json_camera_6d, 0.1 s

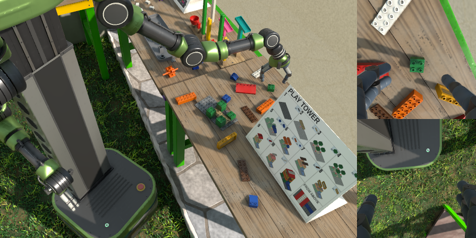R -485 327 1394, 0 62 79, 80 47 -37, 126, tips 0 -75 146, 12 74 147, -12 74 147. L 448 -188 1562, 0 62 79, 97 18 -15, 83, tips 0 50 145, 12 -50 147, -12 -49 146. Base. Camera 1942, 0 -62 -79
{"right": {"position": [-0.485, 0.327, 1.394], "rotation": [0.597, -0.631, 0.496, 0.803, 0.470, -0.368], "gripper": 0.126, "thumb": [0.000, -0.075, 0.146], "index": [0.012, 0.074, 0.147], "middle": [-0.012, 0.074, 0.147]}, "left": {"position": [0.448, -0.188, 1.562], "rotation": [0.235, -0.767, 0.598, 0.972, 0.184, -0.146], "gripper": 0.083, "thumb": [0.000, 0.050, 0.145], "index": [0.012, -0.050, 0.147], "middle": [-0.012, -0.049, 0.146]}, "base": [0.000, 0.000, 0.000]}

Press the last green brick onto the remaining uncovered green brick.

{"right": {"position": [-0.485, 0.327, 1.394], "rotation": [0.597, -0.631, 0.496, 0.802, 0.470, -0.368], "gripper": 0.126, "thumb": [0.000, -0.075, 0.146], "index": [0.012, 0.074, 0.147], "middle": [-0.012, 0.074, 0.147]}, "left": {"position": [0.449, -0.165, 1.592], "rotation": [0.215, -0.770, 0.601, 0.977, 0.169, -0.133], "gripper": 0.060, "thumb": [0.000, 0.038, 0.145], "index": [0.012, -0.038, 0.147], "middle": [-0.012, -0.037, 0.146]}, "base": [0.000, 0.000, 0.000]}
